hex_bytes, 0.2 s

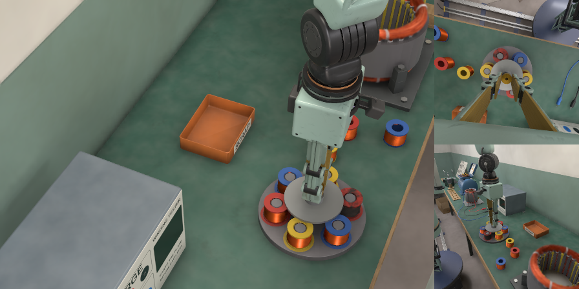R 168 968 795, 0 100 0, -37 0 -93, 30. Camera 1066, -1 74 68, 100 1 0

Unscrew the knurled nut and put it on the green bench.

8048007F28017F4415E21
